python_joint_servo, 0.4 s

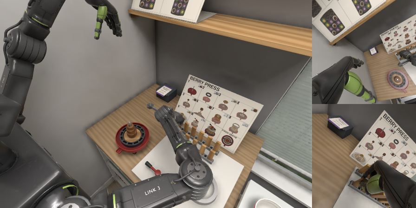R joints 84 37 -92 92 50 -68 69, 597 -166 959, 0 0 -100, 99 -10 0, 0, tips 15 38 124, 16 58 125, 6 44 69, -10 40 60, -21 39 55. L joints 137 3 -86 30 96 -113 33, 499 92 1440, -22 -3 -97, -97 -9 23, 96, tips 15 12 123, 21 -106 124, 4 -106 125, -13 -107 122, -28 -104 102. Torso joints 459. Base. Camera 107 -417 1651, 58 43 -69, 58 -81 -2
right.servo_j([1.459, 0.651, -1.606, 1.598, 0.875, -1.184, 1.211])
right.gripper.move(0.000)
right.move_thumb(0.015, 0.038, 0.124)
right.move_index(0.016, 0.058, 0.125)
right.move_middle(0.006, 0.044, 0.069)
right.move_ring(-0.010, 0.040, 0.060)
right.move_little(-0.021, 0.039, 0.055)
left.servo_j([2.389, 0.057, -1.500, 0.516, 1.670, -1.972, 0.576])
left.gripper.move(0.096)
left.move_thumb(0.015, 0.012, 0.123)
left.move_index(0.021, -0.106, 0.124)
left.move_middle(0.004, -0.106, 0.125)
left.move_ring(-0.013, -0.107, 0.122)
left.move_little(-0.028, -0.104, 0.102)
torso.move(0.459)
base.move(0.000, 0.000, 0.000)

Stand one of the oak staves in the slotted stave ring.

right.servo_j([1.551, 0.642, -1.599, 1.640, 0.942, -1.295, 1.259])
right.move_thumb(0.016, 0.048, 0.120)
right.move_index(0.018, 0.048, 0.122)
right.move_middle(0.006, 0.044, 0.065)
right.move_ring(-0.010, 0.041, 0.057)
right.move_little(-0.021, 0.041, 0.052)
left.servo_j([2.390, 0.058, -1.499, 0.517, 1.670, -1.972, 0.576])
